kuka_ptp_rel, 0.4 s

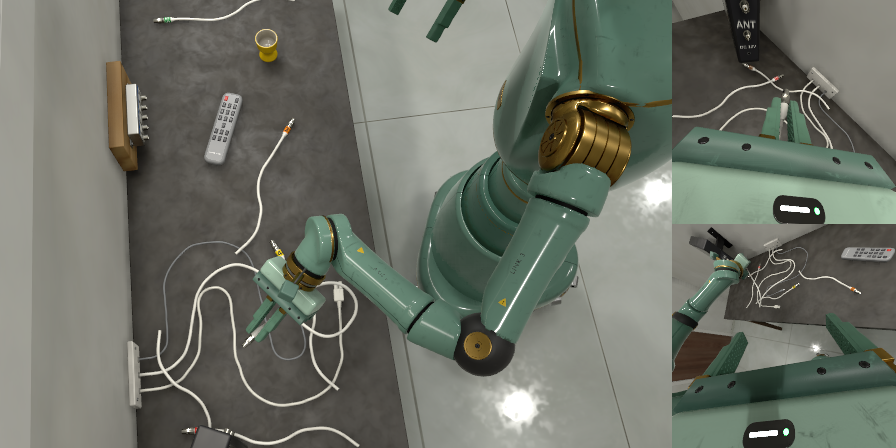R joints 86 39 -72 142 -135 71 52, 337 16 1185, 29 73 -62, 65 -63 -43, 110. L joints 23 67 -34 106 43 -104 -52, 463 560 994, 40 71 -58, 88 -47 2, 11. Torso joints 397. Camera 276 784 2188, 9 -35 -93, -96 -26 1

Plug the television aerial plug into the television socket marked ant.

R: PTP_REL {A1 0.05, A2 -0.02, A3 0.03, A4 0.02, A5 0.02, A6 0.05, A7 0.02}
L: PTP_REL {A1 5.67, A2 -8.34, A3 3.11, A4 -10.71, A5 4.36, A6 -14.95, A7 7.45}
L: GRIP(0.1)
